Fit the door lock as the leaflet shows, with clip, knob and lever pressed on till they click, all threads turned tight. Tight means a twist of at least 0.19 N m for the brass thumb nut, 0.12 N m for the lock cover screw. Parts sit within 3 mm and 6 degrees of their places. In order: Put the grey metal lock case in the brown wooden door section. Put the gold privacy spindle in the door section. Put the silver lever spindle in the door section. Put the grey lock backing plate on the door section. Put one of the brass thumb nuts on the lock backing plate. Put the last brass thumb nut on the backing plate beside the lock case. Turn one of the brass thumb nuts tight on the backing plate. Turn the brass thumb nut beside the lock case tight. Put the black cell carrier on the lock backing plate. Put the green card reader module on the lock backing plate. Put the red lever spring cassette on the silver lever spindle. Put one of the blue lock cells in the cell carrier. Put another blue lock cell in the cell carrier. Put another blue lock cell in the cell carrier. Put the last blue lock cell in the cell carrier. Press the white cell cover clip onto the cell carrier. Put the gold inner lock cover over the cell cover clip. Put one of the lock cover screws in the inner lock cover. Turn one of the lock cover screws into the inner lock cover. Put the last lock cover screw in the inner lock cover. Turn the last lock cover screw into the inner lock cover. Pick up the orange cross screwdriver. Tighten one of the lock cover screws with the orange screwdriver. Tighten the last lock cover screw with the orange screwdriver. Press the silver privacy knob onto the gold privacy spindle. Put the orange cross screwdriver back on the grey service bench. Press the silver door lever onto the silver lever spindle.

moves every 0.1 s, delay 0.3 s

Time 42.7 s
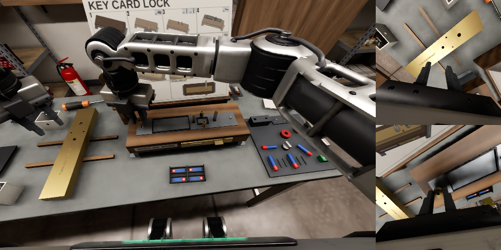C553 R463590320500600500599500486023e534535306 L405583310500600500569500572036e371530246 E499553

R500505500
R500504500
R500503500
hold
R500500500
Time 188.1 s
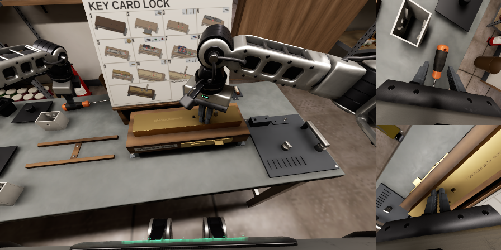C553 R512589320500600500414500551007e582544303 L381608362468595507469483594046e395538288 E499553

hold
R500500500500501500510
R500500500500501500508
R500498500500500500500
R500492500
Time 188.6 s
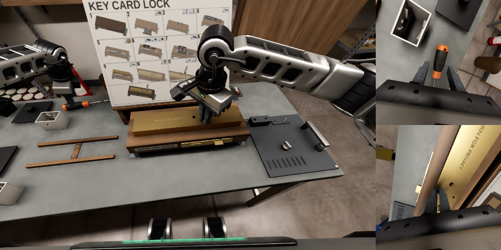C553 R512589320500600500433500574007e581545303 L381608362468595507469483594046e395538289 E499553

R503484501500497500500
R518482505500485500500
R535484510500473500500
R547491513500464500500
R551499514500459500507
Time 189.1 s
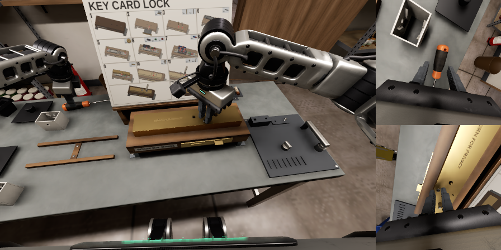C553 R513585321500600500432500573015e582543303 L381608362468595507469483594046e396538289 E499553

R552507514500458500500
R552512514500458499500
R551515514500459499500
R550518514500459500500
R550521514500460500500
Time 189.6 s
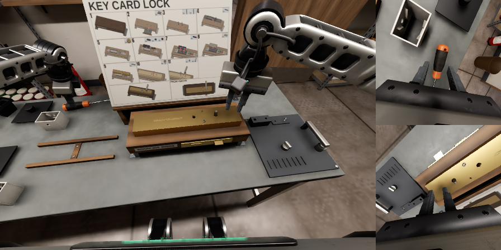C553 R536582327499600500402499518022e599540294 L381608362468595507469483594046e395538289 E499553

R549522514500461500500
R548522514501461500500
R548523514501460500500
R548523513500460499500
R548523513500461499500
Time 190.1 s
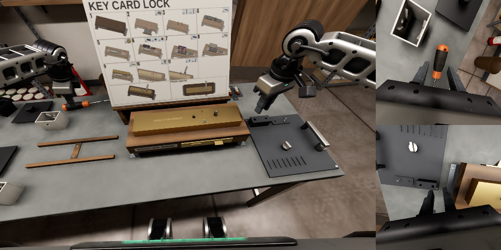C553 R560591334500600499412499453022e612540282 L381608362468595507469483594046e395538289 E499553

R547521513501462500500
R543520512501465500500
R530518509500475500500
R516515505500486500500
R506508502
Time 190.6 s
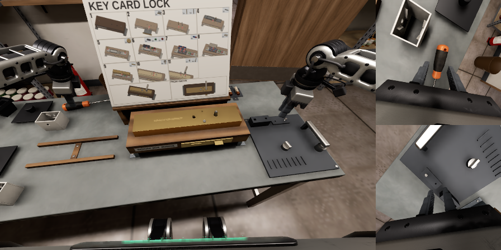C553 R589604342500600500470500404022e616542275 L381608362468595507469483594046e395538288 E499553

hold
hold
R499500500
R500500500500499500500
hold
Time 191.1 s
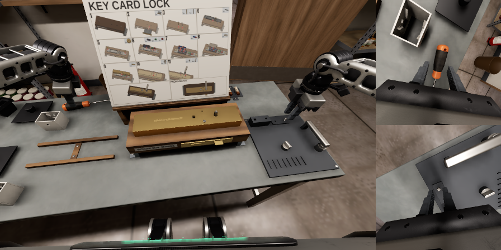C553 R598610344500600500495500400022e616543276 L380608362468595507469483594046e395538289 E499553

R500502499
R499507499e500498501
R499510499
R499510500
R500509499
